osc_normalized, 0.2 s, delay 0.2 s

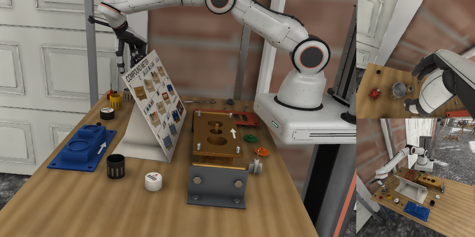R 682 -374 162, -2 1 -100, -56 -83 0, 70, tips 22 21 177, 34 112 178, 9 112 178, -14 57 93, -30 55 84. Base. Camera 647 993 516, -13 -91 -40, -99 12 6

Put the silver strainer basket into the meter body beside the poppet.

[-0.002, -0.010, -0.130, 0.000, 0.000, 0.000, -0.02, 0.000, 0.000, 0.000, 0.000, 0.000, 0.000, 0.000, 0.000, 0.000, 0.000, 0.000, 0.000, 0.000, 0.000, 0.000, 0.000, 0.000, 0.000]
